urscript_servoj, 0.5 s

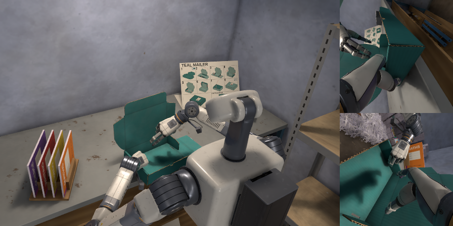R joints 49 33 -43 100 75 -70 -66, 575 -79 962, 49 10 -86, -21 98 0, 96, tips 15 -13 123, 24 106 124, 6 106 126, -10 40 66, -22 39 60. L joints 26 36 -44 113 35 -49 -44, 547 85 867, 68 6 -73, -13 99 -4, 3, tips 14 -33 123, 23 -50 125, 5 -51 124, -11 -43 53, -23 -42 50. Torso joints 701. Base. Camera -474 625 1923, 69 -49 -54, -53 -84 8
servoj([0.8540, 0.5812, -0.7544, 1.7461, 1.3134, -1.2280, -1.1537]) # right
rq_move(0) # right
set_thumb([0.015, -0.013, 0.123]) # right
set_index([0.024, 0.106, 0.124]) # right
set_middle([0.006, 0.106, 0.126]) # right
set_ring([-0.010, 0.040, 0.066]) # right
set_little([-0.022, 0.039, 0.060]) # right
servoj([0.4461, 0.6200, -0.7630, 1.9786, 0.6059, -0.8637, -0.7608]) # left
rq_move(247) # left
set_thumb([0.014, -0.033, 0.123]) # left
set_index([0.023, -0.050, 0.125]) # left
set_middle([0.005, -0.051, 0.124]) # left
set_ring([-0.011, -0.043, 0.053]) # left
set_little([-0.023, -0.042, 0.050]) # left
set_torso([0.701])
set_base([0.000, 0.000, 0.0000])

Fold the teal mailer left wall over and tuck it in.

servoj([0.8564, 0.5818, -0.7529, 1.7478, 1.3155, -1.2304, -1.1518]) # right
set_thumb([0.015, -0.012, 0.123]) # right
set_index([0.023, 0.105, 0.125]) # right
set_little([-0.021, 0.039, 0.060]) # right
servoj([0.4713, 0.7259, -0.7969, 1.9462, 0.9049, -0.6632, -0.9463]) # left
rq_move(254) # left
set_thumb([0.020, -0.070, 0.104]) # left
set_index([0.018, -0.030, 0.115]) # left
set_middle([0.005, -0.034, 0.114]) # left
set_ring([-0.010, -0.043, 0.056]) # left
set_little([-0.022, -0.042, 0.051]) # left
set_torso([0.700])
set_base([0.000, 0.000, 0.0001])
